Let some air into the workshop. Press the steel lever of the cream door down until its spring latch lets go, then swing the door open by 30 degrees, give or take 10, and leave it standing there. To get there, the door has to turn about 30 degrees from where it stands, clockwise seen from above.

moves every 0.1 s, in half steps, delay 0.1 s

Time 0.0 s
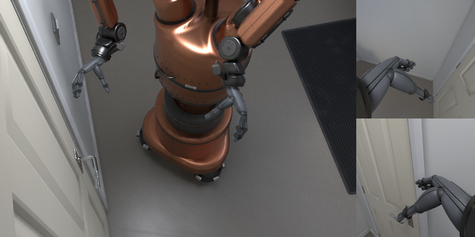C565 R444810418518545413411471466081t513490603i518589604m503590605r489590602e448728492 L541778374445557439424496565080t513510603i518411604m503411605r489410602e596709459

hold
Lt506497501i500497499m500499500
Lt531478501i501492497m500492499r500497499
Lt549452489i503479488m500481496r499489496
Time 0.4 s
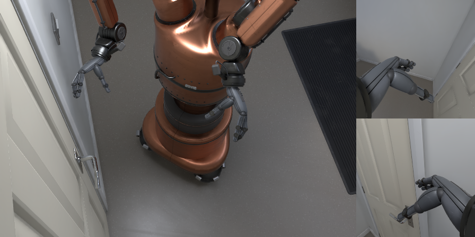C565 R444810418518545413411471466081t513490603i518589604m503590605r489590602e448728492 L541778374445557439424496565080t514510604i518410604m503410605r489410602e596709459

Lt542431472i504474481m500470487r497477487
Lt509425461i504477481m500471483r496474483
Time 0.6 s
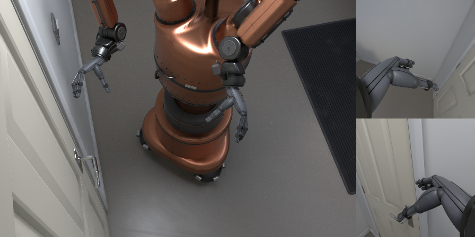C565 R444810418518545413411471466081t513490603i518589604m503590605r489590602e448729492 L541778374445557439424496565071t554480600i520397598m503397603r489403600e596709459

Lt489447469i502488488m500485489
Lt482472484i501496496m500491492r498491492
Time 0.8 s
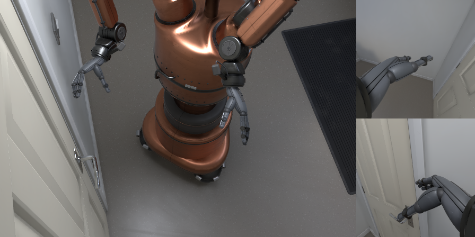C565 R444810418518545413411471466081t513490603i518589604m503590605r489590602e448728492 L541778374445557439424496565038t565431572i522384587m503377591r486384588e596709459

Lm500497496
Lt496497499i499515508m501507505r500503503
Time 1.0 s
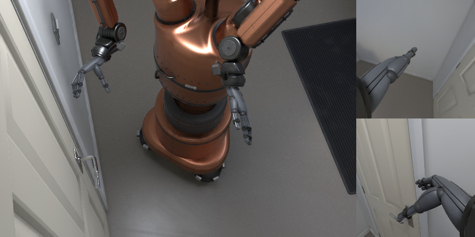C565 R444810418518545413411471466081t513490603i518589604m503590605r489590602e448728492 L541778374445557439424496565026t552416565i522383585m503373588r485380584e596709459

Lt501501501i498535510m501530513r502520511
Lt504504503i498544502m501546509r503540511
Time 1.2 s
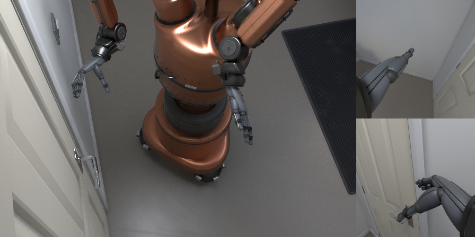C565 R444810418518545413411471466081t513490603i518589604m503590605r489590602e448728492 L541778374445557439424496565017t550415564i521392592m504378591r485382586e596709459

Lt503504503i498533494m500544499r503543503
Lr502532495
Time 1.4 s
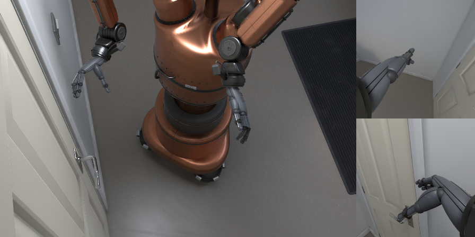C565 R444810418518545413411471466081t513490603i518589604m503590605r489590602e448728492 L541778374445557439424496565000t552416565i520416595m504402600r487401595e596709459

Lt501502501
Lt501501500i500501499m500504498r500506497
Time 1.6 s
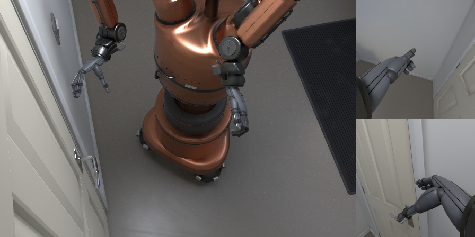C565 R444810418518545413411471466081t513490603i518589604m503590605r489590602e448728492 L541778374445557439424496565000t553419567i519432589m504427595r489430591e596709459

Lr500503498
L489506500497502499500
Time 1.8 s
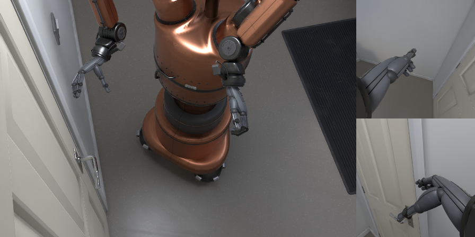C565 R444810418518545413411471466081t513490603i518589604m503590605r489590602e448728492 L541778374445557439424496565000t554419567i519432589m504429594r489433590e596709459

L474518499495506498500
L456534497493512494500
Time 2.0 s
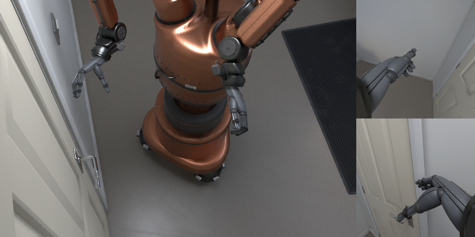C565 R444810418518545413411470466081t513490603i518589604m503590605r489590602e448729492 L540779374445557439425497566000t554420567i519432588m504429593r489434589e594709457

L441548497490516491500
L428556495485520489500
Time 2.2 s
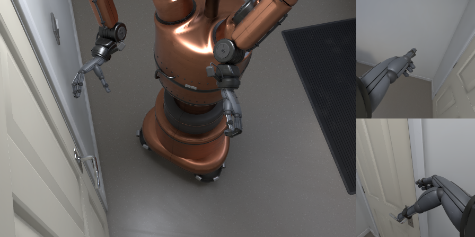C565 R444810418518545413411470466081t513490603i518589604m503590605r489590602e448729492 L536782374443557440427499568000t554420567i519432588m504430593r489434589e592709454

L421560496485522489500
L418562497485524489500
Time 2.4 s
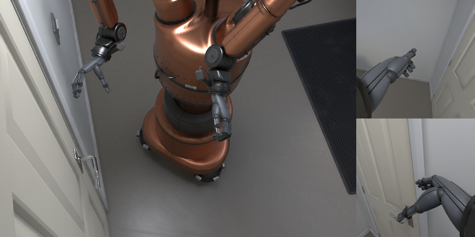C565 R444810418518545413411471466081t513490603i518589604m503590605r489590602e448729492 L528788374442556441432506573000t554420567i519432588m504430593r489434589e584711445

L417564495482524487500
L419566494482526487500
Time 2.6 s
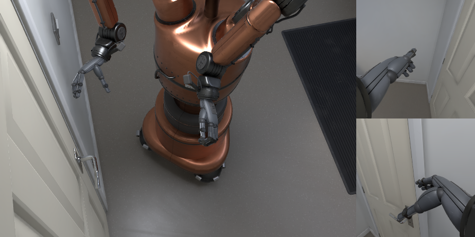C565 R444810418518545413411471466081t513490603i518589604m503590605r489590602e448729492 L519795373439556444439513578000t554420567i519432588m504430593r489434589e575714436

L419566494482526487500
L419566496482528486500
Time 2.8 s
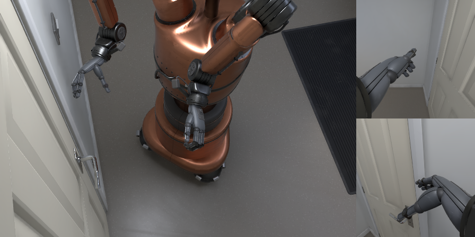C565 R444810418518545413411471466081t513490603i518589604m503590605r489590602e448729492 L508804372436555447450523584000t554420567i519432588m504430593r489434589e560723424

L421564496480528486500
L425564494480528486500
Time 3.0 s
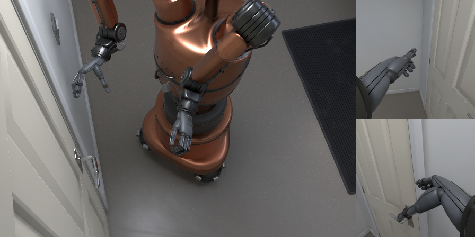C565 R444810418518545413411471466081t513490603i518589604m503590605r489590602e448729492 L499812372433555449461532586000t554420567i519432588m504430593r489434589e552731418

L428562495482528486500
L431558494482528486500
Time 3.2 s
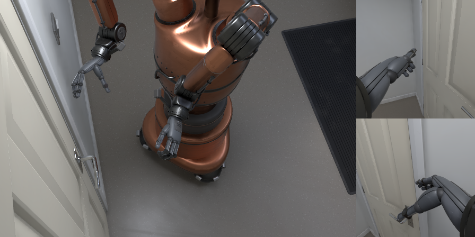C565 R444810418518545413411471466081t513490603i518589604m503590605r489590602e448729492 L490819372431555452472540587000t554420567i519432588m504430593r489434589e544738415

L434556495480528486500
L438556495481528484500
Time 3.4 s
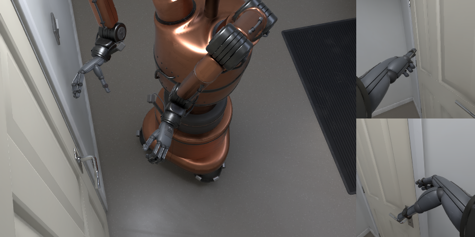C565 R444810418518545413411471466081t513490603i518589604m503590605r489590602e448729492 L485823371430555455481546587000t554420567i519432588m504430593r489434589e541742414

L440554495481528484500
L444552493482528486500
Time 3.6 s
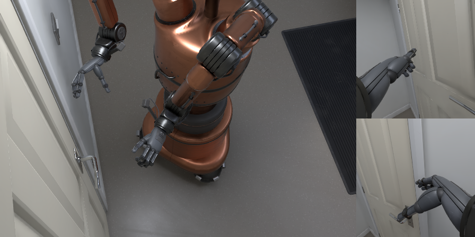C565 R444810418518545413411471466081t513490603i518589604m503590605r489590602e448729492 L476831371428557459496555584000t554420567i519432588m504430593r489434589e534752412

L449548496482528487500
L453546494480528486500
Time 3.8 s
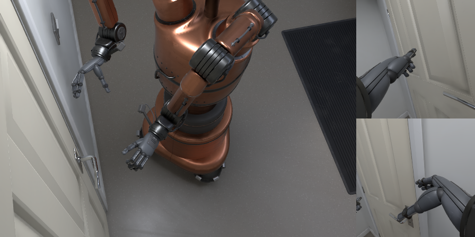C565 R444810418518545413411471466081t513490603i518589604m503590605r489590602e448729492 L470837370427558463508560579000t554420567i519432588m504430593r489434589e530758411

L457544495480528486500
L459542494482528486500
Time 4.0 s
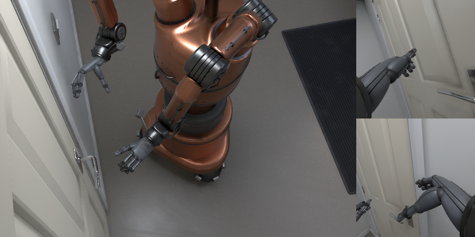C565 R444810418518545413411471466081t513490603i518589604m503590605r489590602e448729492 L466841370427559465516564575000t554420567i519432588m504430593r489434589e528761411

L462540495482528486500
L466538496482528486500
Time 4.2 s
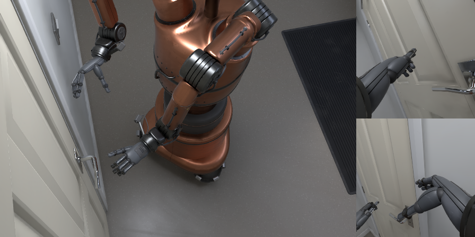C565 R444810418518545413411471466081t513490603i518589604m503590605r489590602e448729492 L460847369426561470530569566000t554420567i519432588m504430593r489434589e525768411

L470536494481528484500
L476532494482524486500
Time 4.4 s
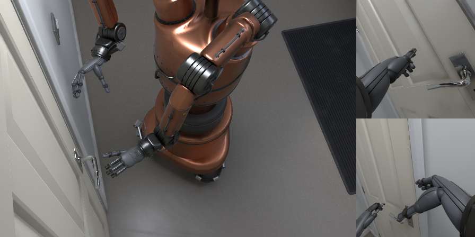C565 R444810418518545413411471466081t513490603i518589604m503590605r489590602e448729492 L456851369427563473541571557000t554420567i519432588m504430593r489434589e523772412

L480528497485522489500
L486520497488518492500
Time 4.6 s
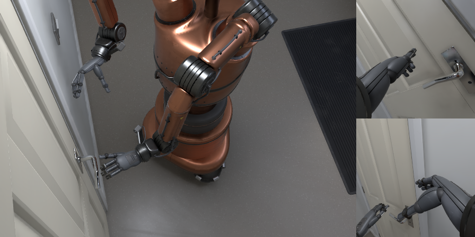C565 R444810418518545413411471466081t513490603i518589604m503590605r489590602e448729492 L454855368428565476550573548000t554420567i519432588m504430593r489434589e522776412

L490512497491514493500
L497508499494508496500
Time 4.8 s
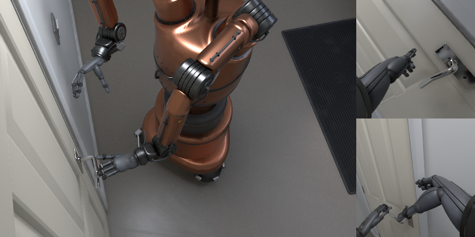C565 R444810418518545413411471466081t513490603i518589604m503590605r489590602e448729492 L452857368429566478555573541000t554420567i519432588m504430593r489434589e522778412

hold
hold
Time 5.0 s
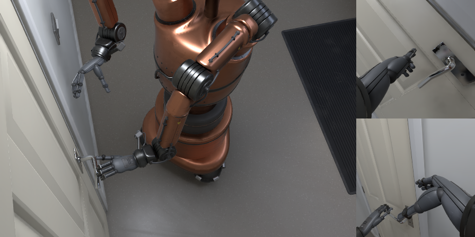C565 R444810418518545413411471466081t513490603i518589604m503590605r489590602e448729492 L452858368429567478557573539000t554420567i519432588m504430593r489434589e522779412

L500498500500500500500
hold
L496498500
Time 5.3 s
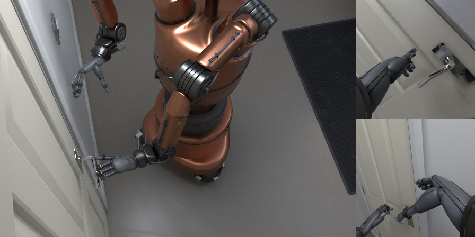C565 R444810418518545413411471466081t513490603i518589604m503590605r489590602e448729492 L452858368429567478557573538000t554420567i519432588m504430593r489434589e522779412

L483498496
L471502492
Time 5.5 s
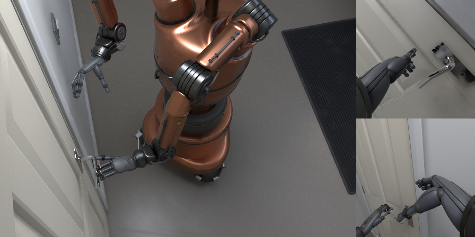C565 R444810418518545413411471466081t513490603i518589604m503590605r489590602e448729492 L451857367429567478557573538000t554420567i519432588m504430593r489434589e522779412

L461512487497500499500
L458524486
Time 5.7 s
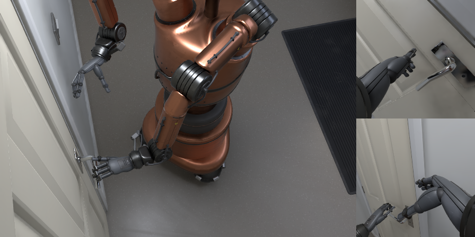C565 R444810418518545413411471466081t513490603i518589604m503590605r489590602e448729492 L446859366429567478557573538000t554420567i519432588m504430593r489434589e520782413

L469540490497498499500
L485550495496498500500
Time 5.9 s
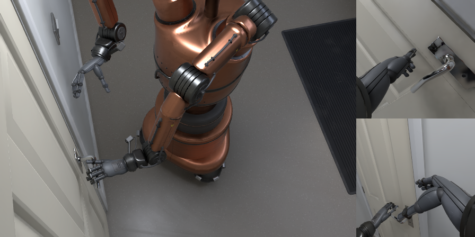C565 R443810418518545413411471466081t513490603i518589604m503590605r489590602e448729492 L443863365429567477557573538000t554420567i519432588m504430593r489434589e519788414

L495550498
L498542501i500511494m500512493r501511494
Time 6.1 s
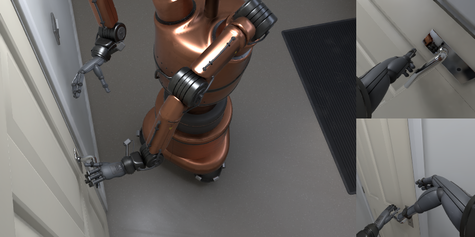C565 R444810418518545413411471466081t513490603i518589604m503590605r489590602e448729492 L442868364430567476557573537000t554420567i519432588m504430593r489434589e519795414

L500532500
L500520500i500510494m500511493r500504498
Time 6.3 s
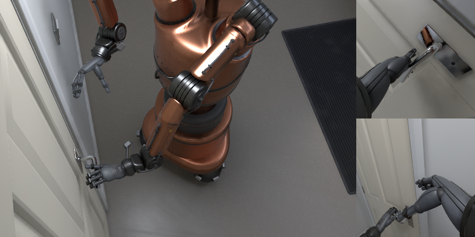C565 R444810418518545413411471466081t513490603i518589604m503590605r489590602e448729492 L441872364429567476557574537000t554419567i519441584m504439588r490442585e520799415

L503510501i500509492m500510492r499495503
L503508501499500498500i500508492m500509491
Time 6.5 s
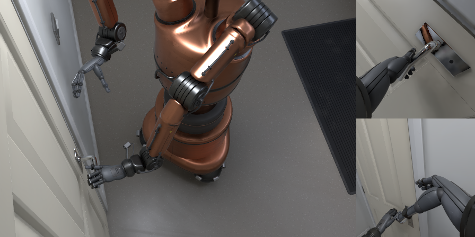C565 R444810418518545413411470466081t513490603i518589604m503590605r489590602e448729492 L442872364429566476557574537000t553419566i519445580m504444584r489441586e520800415

Li500507492m500507491
Li500502497m500506491
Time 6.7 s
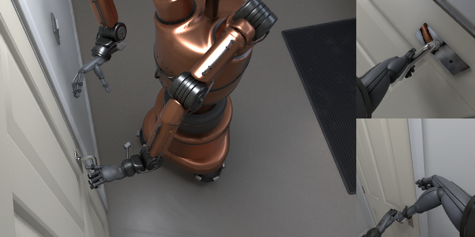C565 R444810418518545413411470466081t513490603i518589604m503590605r489590602e448729492 L442872364429567476557574536000t553418565i519450575m504450578r489438588e520800415

L503508501500500500500m500501499r501504497
L501510502507500502500i499501498m500501498r501505496
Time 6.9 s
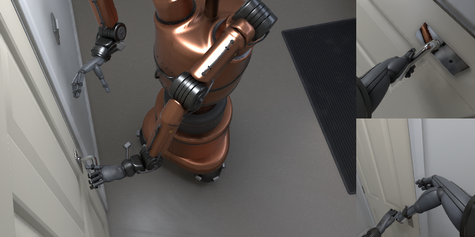C565 R444810418518545413411471466081t513490603i518589604m503590605r489590602e448729492 L442873364429566476557574537000t553418565i519451574m504452575r489438587e520800415

L501516504514500503500m500501497r500505497
L500522506523500504500i500502497r500505497
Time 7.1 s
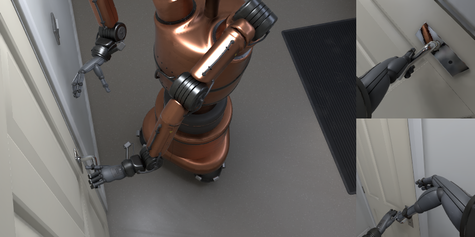C565 R444810418518545413411470466081t513490603i518589604m503590605r489590602e448729492 L441873365428567480556573540000t553418565i518452573m504452574r489442584e520801414

L499528509530500506500i500502496m500502496r500505496
L499532513534500506500i500502496m500502496r500505496
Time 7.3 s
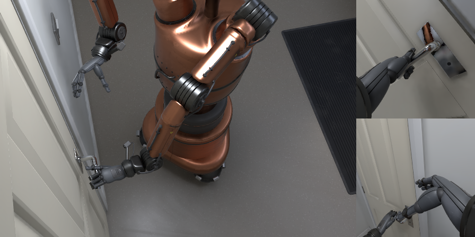C565 R444810418518545413411470466081t513490603i518589604m503590605r489590602e448729492 L441874366427567485555570546000t554418565i519453572m504453572r489444583e521801414

L497532516535500508500i500502497r500504497
L499532520537498507500i500502497m500501497r500503498
